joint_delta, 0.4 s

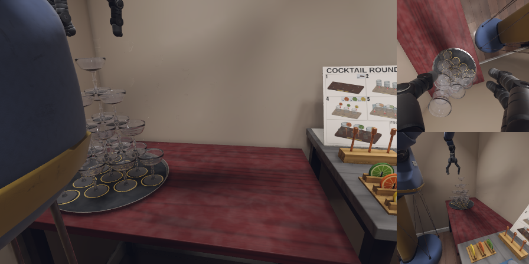R joints 124 17 -101 126 -70 25 43, 531 53 502, 1 0 -100, -92 39 -1, 109, tips 0 -67 177, 15 65 178, -15 65 178. Torso joints 805. Camera -13 -315 446, 92 20 -34, 20 -98 -3

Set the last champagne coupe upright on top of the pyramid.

R500504502506499506503501t500499500i500500500m500500500
